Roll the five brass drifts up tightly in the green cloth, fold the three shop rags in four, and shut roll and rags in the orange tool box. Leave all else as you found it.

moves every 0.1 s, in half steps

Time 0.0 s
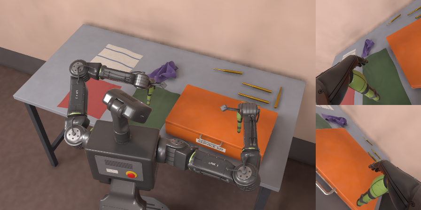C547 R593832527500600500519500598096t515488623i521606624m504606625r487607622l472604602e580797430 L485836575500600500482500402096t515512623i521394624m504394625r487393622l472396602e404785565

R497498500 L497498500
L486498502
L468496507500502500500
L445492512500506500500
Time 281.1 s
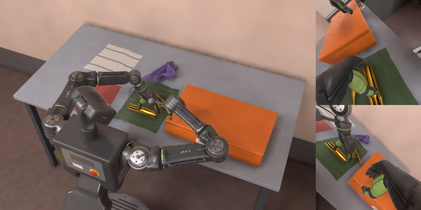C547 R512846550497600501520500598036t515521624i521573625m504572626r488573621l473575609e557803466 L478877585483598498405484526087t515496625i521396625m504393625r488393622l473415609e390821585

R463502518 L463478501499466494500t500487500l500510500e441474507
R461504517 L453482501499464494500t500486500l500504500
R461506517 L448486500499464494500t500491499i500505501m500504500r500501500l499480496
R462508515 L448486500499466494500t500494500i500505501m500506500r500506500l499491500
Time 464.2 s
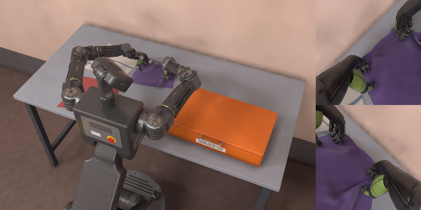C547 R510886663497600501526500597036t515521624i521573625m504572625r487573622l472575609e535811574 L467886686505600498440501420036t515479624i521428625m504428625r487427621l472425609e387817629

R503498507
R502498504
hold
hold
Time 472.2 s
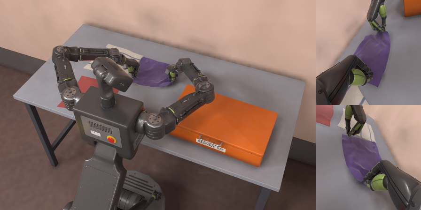C547 R514880648499600499447500585000t514543624i521549625m504551625r487547622l473548609e552817559 L456879659503600498415501447000t515458625i522448626m504451625r487450622l472447609e364812624

Li499503499
Lt501494499
Lt501494499i500504499
Lt501495499i500503499
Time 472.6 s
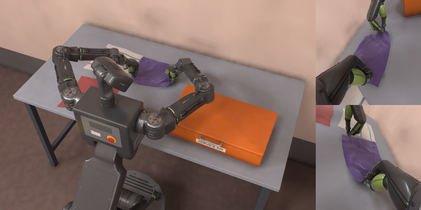C547 R514880648499600499447500585000t514543624i521549625m504551625r487547622l473548609e552817559 L456879659503600498415501447000t514457625i521448626m504450625r487449622l472447609e364812624

Lt501497499
hold
hold
Lt501496499
hold
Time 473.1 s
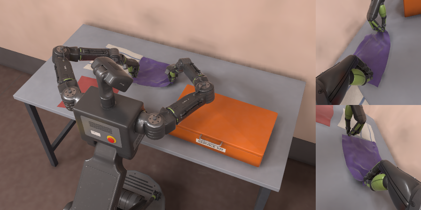C547 R514880648499600499447500585000t514543624i521549625m504551625r487547622l473548609e552817559 L456879659503600498415501447000t514458625i522448626m504450625r487449622l472447609e364812624

hold
Lt501497499
Li500502499
hold
hold
Lt500496498i499503499
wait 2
Lt501495499
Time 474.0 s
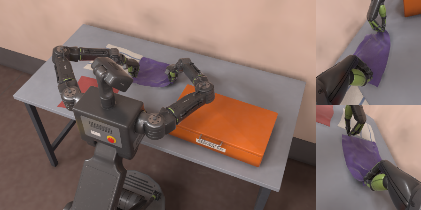C547 R514880648499600499447500585000t514543624i521549625m504551625r487547622l473548609e552817559 L456879659503600498415501447000t514458624i521448626m504450625r487449622l472447609e364812624

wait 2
Lt501496499
hold
Lt501497498i500502499
hold
Li500503499
Lt500496499
hold
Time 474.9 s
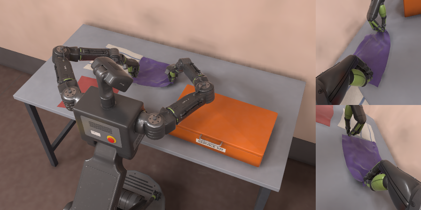C547 R514880648499600499447500585000t514543624i521549625m504551625r487547622l473548609e552817559 L456879659503600498415501447000t514458624i522448626m504450625r487449622l472447609e364812624

hold
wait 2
L500498500500502500500t501497499i500501500m500499500r500499500l500499500
L500500500t500505500i500494501m500492501r500492501l499493501
L501502498500504500500t500516500i500489500m500481502r500482501l499487501
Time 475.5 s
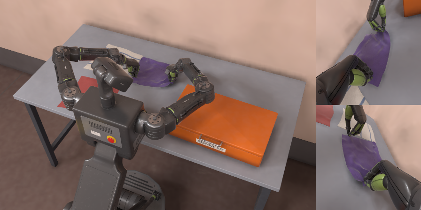C547 R514880648499600499447500585000t514543624i521549625m504551625r487547622l473548609e552817559 L456879659503600497415501448000t514458624i522447626m504448625r487447622l472445610e364812624

L501502498501504498500t500521500i500482500m500480500r500481500l500485500
L503500500501504498500i500483500
L501500498500504500500i499490499r500494499l501492499
L501500498500504500500t501502500l501494499
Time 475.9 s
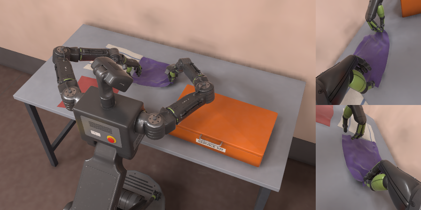C547 R514880648499600499447500585000t514543624i521549625m504551625r487547622l473548609e552817559 L456880659503600498413501451034t514478624i522428626m504429625r487429622l472430610e364813624

L501500498
hold
hold
hold
L500502497
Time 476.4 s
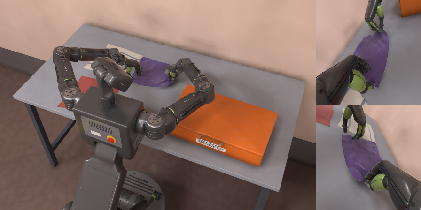C547 R514880648499600499447500585000t514543624i521549625m504551625r487547622l473548609e552817559 L456880659503600498413502452035t515478624i521428625m504428625r487428622l472426609e364813624

L500508497
L500516497
L501518498
L501516498
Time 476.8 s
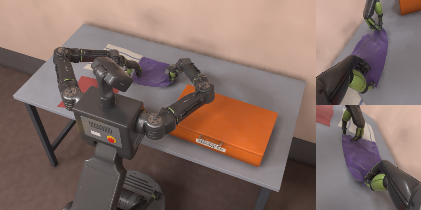C547 R514880648499600499447500585000t514543624i521549625m504551625r487547622l473548609e552817559 L456884659503600497412501452035t515478624i521428625m504428625r487428622l472426609e365814624

L501514498
L500512497
L500506497
L500506497
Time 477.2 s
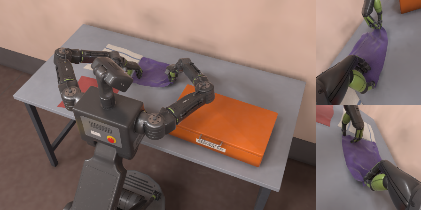C547 R514880648499600499447500585000t514543624i521549625m504551625r487547622l473548609e552817559 L456886659503600498413502452035t515478624i521428625m504428625r487428622l472426609e365815625

hold
R500498500
hold
Lt500495500i500504500m500504500r500505500l500506500
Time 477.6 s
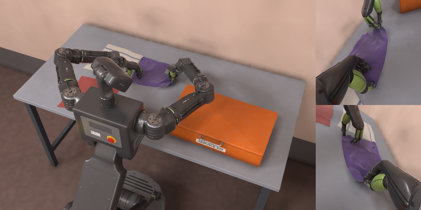C547 R514880648499600499447500585000t514543624i521549625m504551625r487547622l473548609e552817559 L457886659503600498413501452035t515479624i521428625m504428625r487428622l472426609e366815625

hold
L501506498i500504500m500504500r500505500
L503506500t500496500i500504500m500505500r500505500l500505500
L503506500t500496500i500504500r500505500l500505500
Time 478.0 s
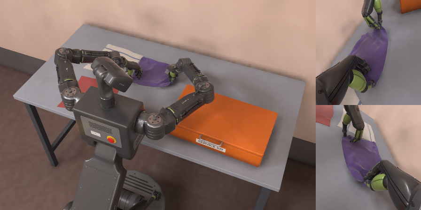C547 R514880648499600499447500585000t514543624i521549625m504551625r487547622l473548609e552817559 L457886659503600498413501452026t515475624i521434625m504434625r487435622l472433609e366816625

L503506500i500504500m500505500r500505500
Lt500496500i500504500m500505500r500505500l500504500
L500506500t500496500i500504500m500505500r500505500l500504500
L502506501t500495500i500504500m500505500r500505500l500504500
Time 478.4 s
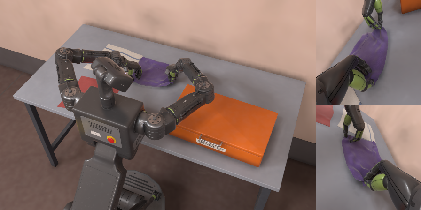C547 R514880648499600499447500585000t514543624i521549625m504551625r487547622l473548609e552817559 L458886660503600498413501452017t515472624i521439625m504440625r487441622l472439609e367816625

L503506500t500501500i500504500m500505500r500505500l500504500
L503506500i500504500m500505500r500505500l500504500
L503506500i500504500m500505500r500506500l500504500
Li500505500m500505500r500506500l500504500
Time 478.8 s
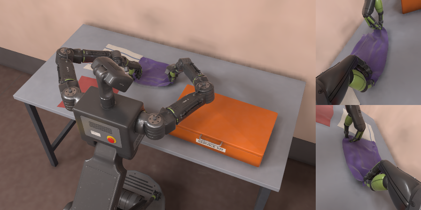C547 R514880648499600499447500585000t514543624i521549625m504551625r487547622l473548609e552817559 L459886660503600498413502452014t514474624i521443625m504446625r487448622l472444609e368816625

Li500505500m500505500r500506500l500504500
Li500505500m500505500l501505500
Li500505500m500505500l501505500
Li500505499l500504500
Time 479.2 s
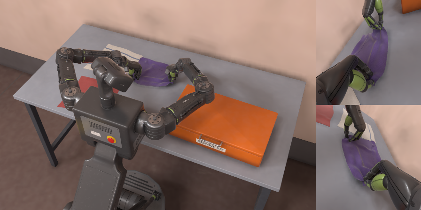C547 R514880648499600499447500585000t514543624i521549625m504551625r487547622l473548609e552817559 L459886660503600498413502452008t514474624i521449626m504452625r487453622l473449609e368816625

Lt501496500i500502499m500499500
Lt501486497i500505498m500502499l500501500
Lt502477494i499508497m500504498
Lt503473491i499511495m501506497
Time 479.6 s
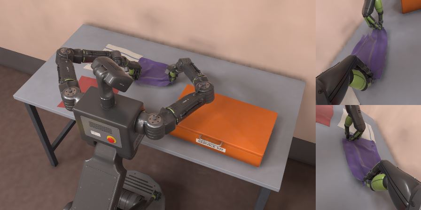C547 R514880648499600499447500585000t514543624i521549625m504551625r487547622l473548609e552817559 L459886660503600498413502452000t515467623i521452625m504453624r487453622l472451609e368816625

Li498512494m501506497
Lt503476491i498513494m501507497
hold
L498502499i501515494
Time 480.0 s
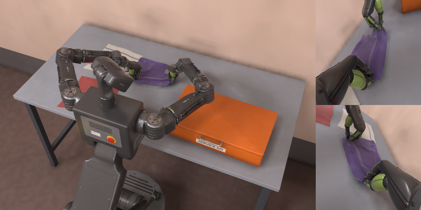C547 R514880648499600499447500585000t514543624i521549625m504551625r487547622l473548609e552817559 L459886660503600498413502452000t516461622i523456623m504454625r487453622l472451609e368816625

L500498497t503476491
Re500502503 L498490496e502490501
L497480498i500514494
L498472499t505481492
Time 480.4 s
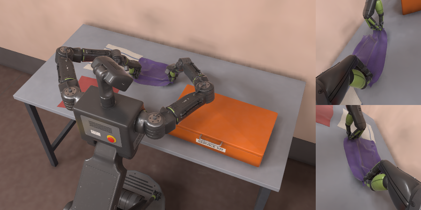C547 R514880648499600499447500585000t514543624i521549625m504551625r487547622l473548609e552817559 L458884660503600498413501452000t512460622i520454624m505455624r487453622l472451609e367814625

L500474497
L501476498t505481492
L501484498
L501488498
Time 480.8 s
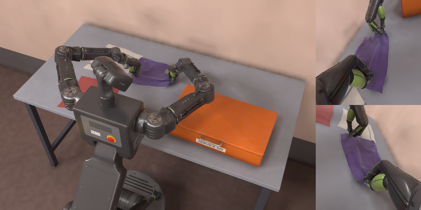C547 R514880648499600499447500585000t514543624i521549625m504551625r487547622l473548609e552817559 L458880660503600498413501452000t513458622i521454624m504454625r487453622l472451609e367812625

hold
Li498509495m500502497r500496500l500496500
L500498497
hold
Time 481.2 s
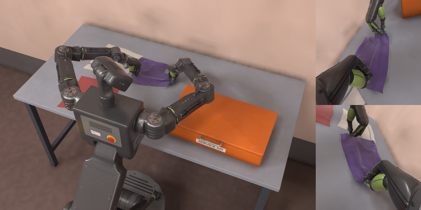C547 R514880648499600499447500585000t514543624i521549625m504551625r487547622l473548609e552817559 L458879660503600498413501452000t513457622i519451625m504452625r487450622l472448609e367812625

Lt504488495i500510496m500503498
Lt503497498i502505498m500500499
Lt502505501i502500500m500498500
Lt502505501i502500500m500498501
Lt501504501m500499501
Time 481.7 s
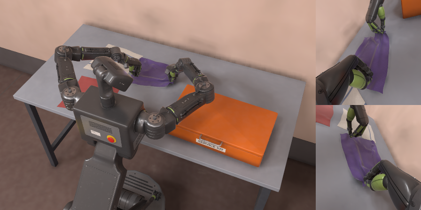C547 R514880648499600499447500585000t514543624i521549625m504551625r487547622l473548609e552817559 L458879660503600498413501452000t514461622i522450625m504450625r487449622l472447609e367812625

hold
Lt502492497i499505498m500503498
L500498497500502500500t502490497m500502499r500499500l500499500
L500498497500508500500t501500499i500495500m500493500r500492501l499492501
L499500494500514500500t500515502i502480503m500481503r500482501l499484501
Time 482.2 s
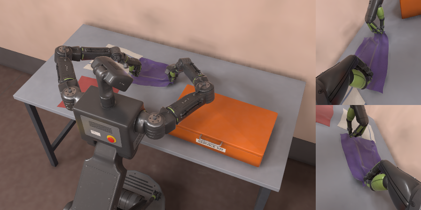C547 R514880648499600499447500585000t514543624i521549625m504551625r487547622l473548609e552817559 L458879660503600497411501454000t514459621i522450625m503450625r487447622l472445609e367813625

L497500493501522498500t500521502i500478501m501480501r500480500l500481500
L496500492501526498500t500518502i499482500
L496500492500528500500m500492499l501492499
L496502492500528500500
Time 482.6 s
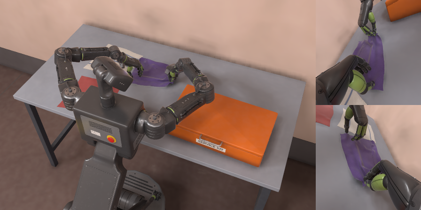C547 R514880648499600499447500585000t514543624i521549625m504551625r487547622l473548609e552817559 L458880659503600497405502468033t514478624i521428626m504431626r487428622l472427609e366816625

L497502490500528500500t500500501
L496500492500526500500m500499500
L496500492501526498500
L496500492501528498500
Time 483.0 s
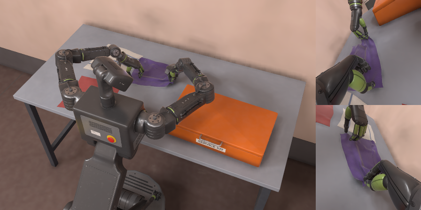C547 R514880648499600499447500585000t514543624i521549625m504551625r487547622l473548609e552817559 L457880658503600497401502488037t515479624i521427626m504427625r487427622l472424609e366819625

L496502492498528499500e512512504
L499500492498526499500
L497502493500522500500
L497500493500518500500
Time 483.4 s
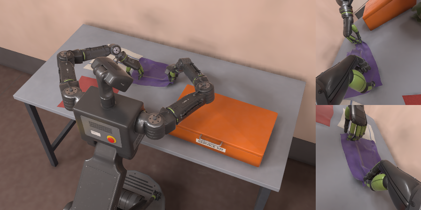C547 R514880648499600499447500585000t514543624i521549625m504551625r487547622l473548609e552817559 L456881656503600496401503510037t515479625i521427626m504427625r487427622l472424609e368822625

L499500494500514500500
L500498497500510500500
hold
L500498497
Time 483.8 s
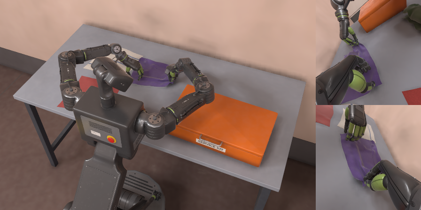C547 R514880648499600499447500585000t514543624i521549625m504551625r487547622l473548609e552817559 L456882656503600496402503518037t515479625i521427626m504427625r487427622l472424609e369823626

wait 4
L498498499
hold
hold
hold
L501502498
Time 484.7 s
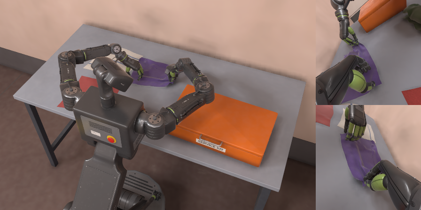C547 R514880648499600499447500585000t514543624i521549625m504551625r487547622l473548609e552817559 L456882656502600496402503517037t515479625i521427626m504427625r487427622l472424609e369823626

L501506498
L501510496
L501514496
L501514496
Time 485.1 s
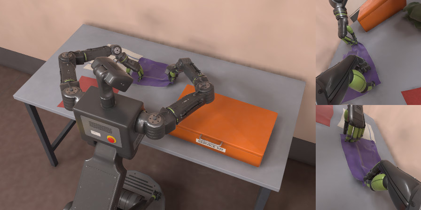C547 R514880648499600499447500585000t514543624i521549625m504551625r487547622l473548609e552817559 L456884656502600495402503517037t515479625i521427626m504427625r487427622l472424609e369824626

L501512498
L501508498
L500506497
L500508497
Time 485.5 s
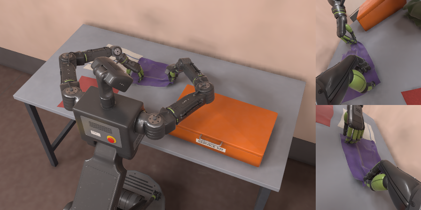C547 R514880648499600499447500585000t514543624i521549625m504551625r487547622l473548609e552817559 L456886656502600496402503517037t515479625i521427626m504427625r487427622l472424609e370825626

hold
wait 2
L500506497t500494500i500507500m500505500r500506499l500506500
L502506497
L503506495i500507500m500505500r500506500
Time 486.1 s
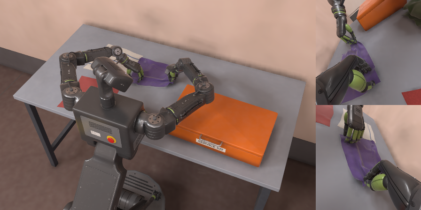C547 R514880648499600499447500585000t514543624i521549625m504551625r487547622l473548609e552817559 L457886656502600496402503517029t515476625i521433626m504432625r487432621l472430609e370825626

L503506495t500495500i500507500m500505500r500505500l500505500
L503506495t501495500i500507500m500505500r500505500l500505500
L505506496t501495500i500507500m500506500r500505500l500505500
L505506496t501494500i500507500m500506500r500505500l500505500
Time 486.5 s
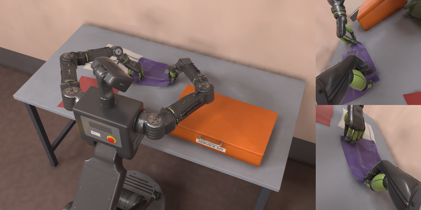C547 R514880648499600499447500585000t514543624i521549625m504551625r487547622l473548609e552817559 L458886656502600496402503517018t515472625i521440626m504438626r487438622l472435609e371825626

L503506495t500495500i500507500m500506500r500505500l500505500
L503506495t500494500i500508500m500506500r500505500l500505500
L503506495t500494500i500508499m500506500r500505500l501505500
L503506495t500494500i500508498m500506500r500505500l501505500
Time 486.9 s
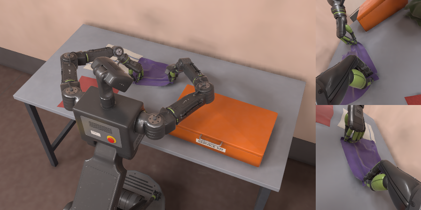C547 R514880648499600499447500585000t514543624i521549625m504551625r487547622l473548609e552817559 L459886655502600496402503517004t514466625i521449626m504445626r487444622l472442609e372825626

L502506497t501494500m500506500r500505500l500505500
Lt501493500m500506500r500505500l500505500
L500508497t501498499m500506499r500506500l500505500
Lt501486496i499508497m500504498l500506500
